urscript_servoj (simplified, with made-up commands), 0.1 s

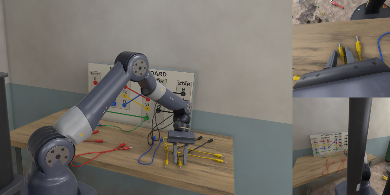R joints 33 55 65 -22 82 139, 420 -331 17, -48 -13 -86, -27 96 0, 28. Torso joints 392. Base. Camera -459 -458 503, 92 30 -25, 32 -94 5
servoj([0.5739, 0.9513, 1.1376, -0.3857, 1.4335, 2.4241])
rq_move(190)
set_torso([0.392])
set_base([0.000, 0.000, 0.0000])

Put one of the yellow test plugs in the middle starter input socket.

servoj([0.5726, 0.9488, 1.1415, -0.3887, 1.4306, 2.4185])
rq_move(254)
set_base([0.000, 0.000, -0.0002])
